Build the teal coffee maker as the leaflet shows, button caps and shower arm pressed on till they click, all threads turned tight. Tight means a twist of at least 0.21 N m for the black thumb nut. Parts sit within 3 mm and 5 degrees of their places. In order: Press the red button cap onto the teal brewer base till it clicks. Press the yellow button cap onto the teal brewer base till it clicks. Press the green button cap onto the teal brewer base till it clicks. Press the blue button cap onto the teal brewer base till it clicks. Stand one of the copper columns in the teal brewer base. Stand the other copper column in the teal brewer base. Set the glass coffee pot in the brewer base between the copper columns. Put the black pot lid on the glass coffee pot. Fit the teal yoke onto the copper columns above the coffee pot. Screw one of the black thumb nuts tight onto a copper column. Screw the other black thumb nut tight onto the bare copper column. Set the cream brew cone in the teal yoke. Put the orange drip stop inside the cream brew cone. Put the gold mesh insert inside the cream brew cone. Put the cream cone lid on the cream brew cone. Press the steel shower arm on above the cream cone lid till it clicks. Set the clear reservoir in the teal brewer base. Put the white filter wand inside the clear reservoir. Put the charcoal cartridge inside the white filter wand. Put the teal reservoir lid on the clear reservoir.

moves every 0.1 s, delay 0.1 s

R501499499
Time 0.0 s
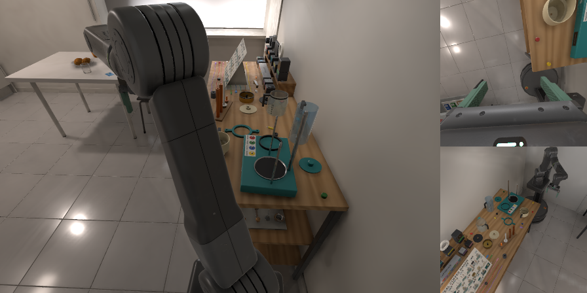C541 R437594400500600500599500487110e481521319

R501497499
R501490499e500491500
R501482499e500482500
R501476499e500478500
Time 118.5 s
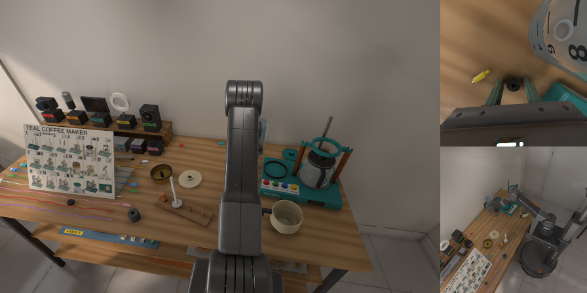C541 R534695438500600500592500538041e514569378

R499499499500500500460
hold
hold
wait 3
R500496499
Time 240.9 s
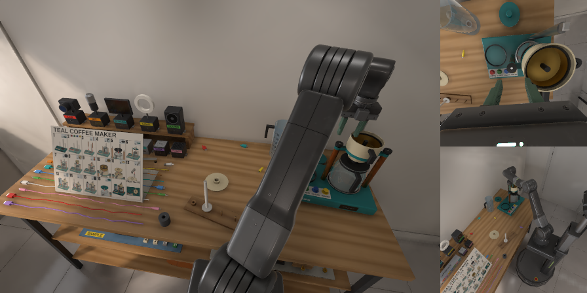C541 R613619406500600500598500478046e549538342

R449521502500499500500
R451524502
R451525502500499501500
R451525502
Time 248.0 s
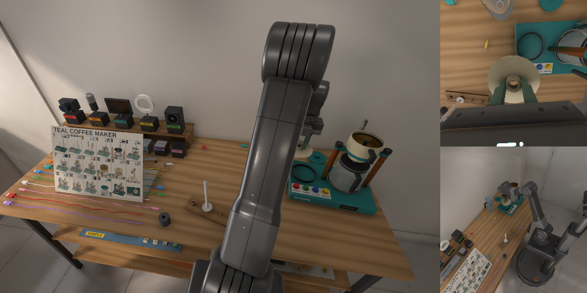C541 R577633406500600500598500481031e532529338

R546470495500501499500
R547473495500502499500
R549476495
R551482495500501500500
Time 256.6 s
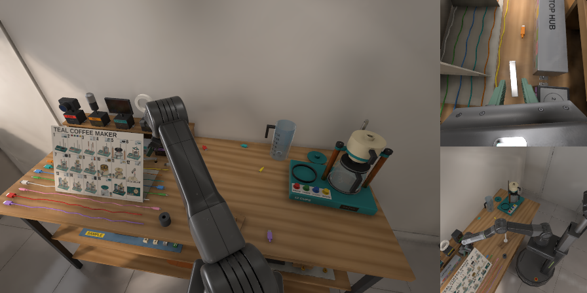C541 R407681446447585499499500600032e462579371

hold
hold
R502512498501499500500
R503525498
R502524499
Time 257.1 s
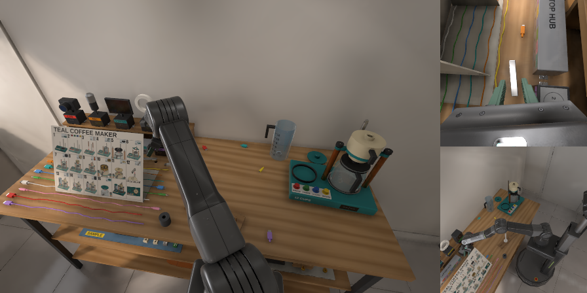C541 R407683446447585499499500600032e462580372

R501515499
R501509498
R501508498
R501504499
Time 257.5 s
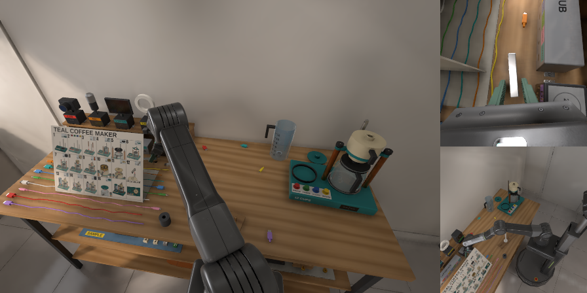C541 R408692445447585499498500600032e462586373

hold
hold
R501499499500500500468
hold
hold
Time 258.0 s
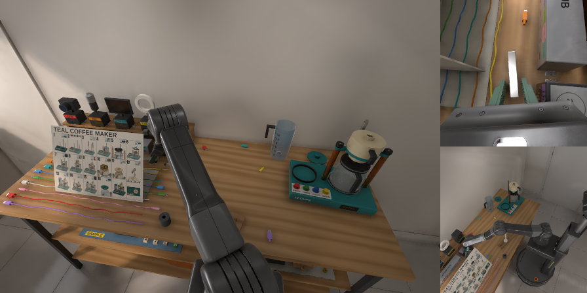C541 R408693445447585499498500600032e462587374

hold
hold
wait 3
R500494499
R501488499
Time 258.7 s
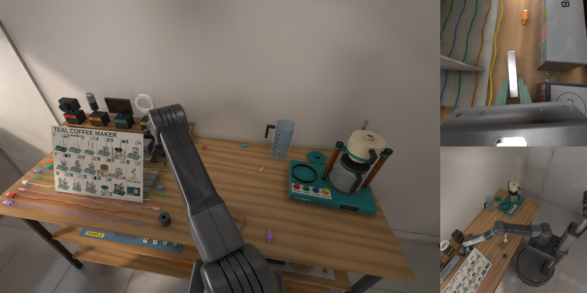C541 R408693445447585499498500600017e462587374

R507475498500501500500
R515464496499503499500
R529464494498506497500
R542471492498509496500
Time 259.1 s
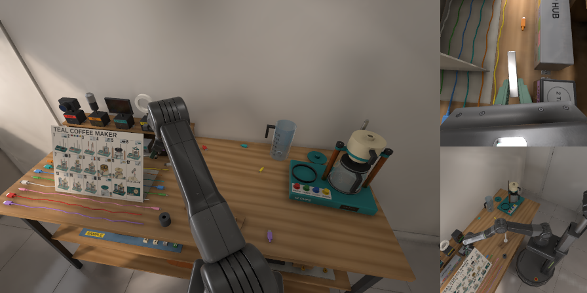C541 R411683445448585500501500600017e464578371

R550477491498511496500
R552480490497511496500
R553482489497511496500
R553482489498511496500
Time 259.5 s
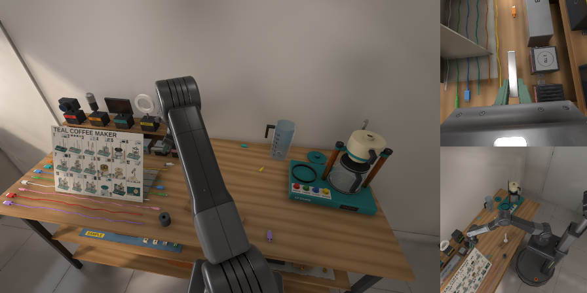C541 R431673442453588505516503599017e474562367

R553482490498512496500
R553482490498512496500
R553482490499511497500
R553482490499511497500
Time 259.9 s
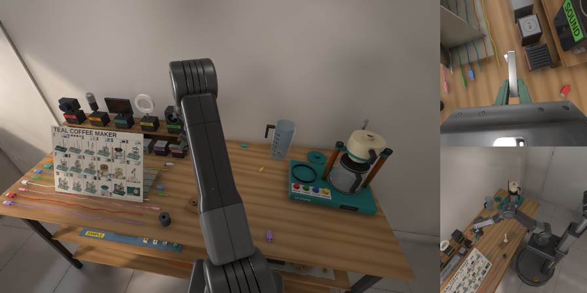C541 R455665438460591510534505594017e485550362

R553482490499512497500
R552481490499512497500
R552481490499512497500
R553482490500512497500
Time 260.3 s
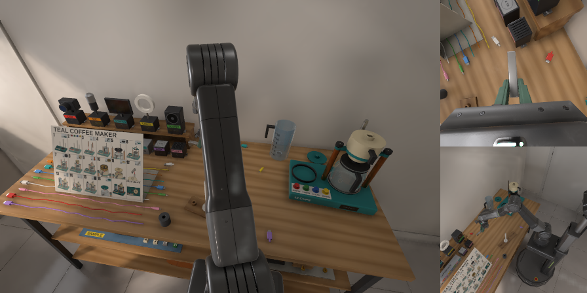C541 R478657434466593516551504586017e496540355

R553482490500512497500
R553482490500512498500
R552482490500512498500
R552482490500512498500
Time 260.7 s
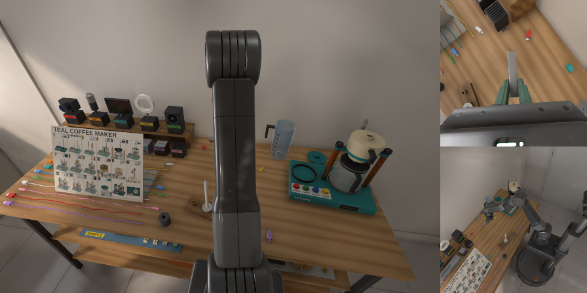C541 R501649431472594522566502575017e506533348

R552481490501512498500
R552482490501513498500
R552482490501513498500
R552482490501512499500
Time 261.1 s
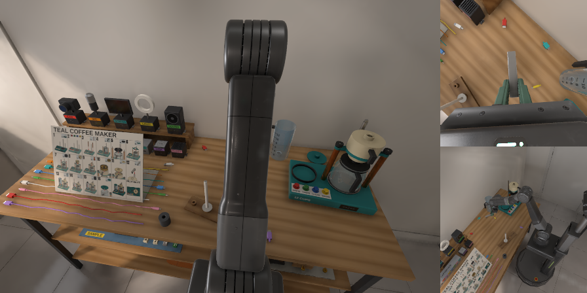C541 R525641427480594527579500561017e515528341

R553481490501512499500
R552481490502512499500
R551481490502512499500
R552482490502512499500
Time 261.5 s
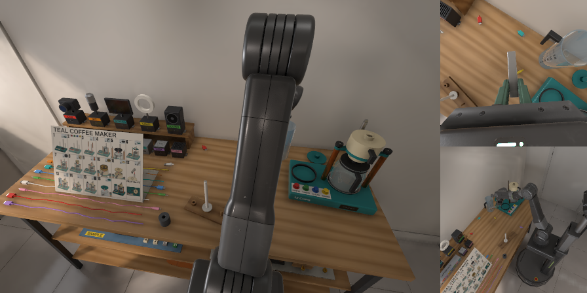C541 R548633423486594532589498545017e522525335

R552482490503512499500
R552481490503512500500
R551481490503512500500
R551481490503512500500
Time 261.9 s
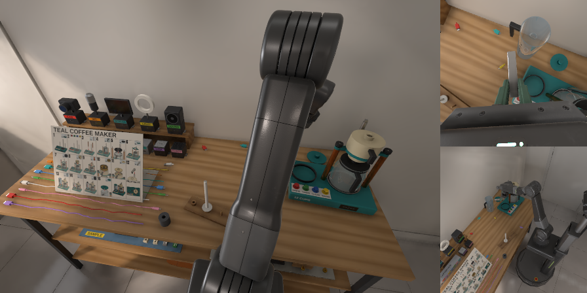C541 R572625420493592538596496528017e530525331

R552481490503512500500
R552481490503512500500
R551481490504512500500
R551481490504512500500
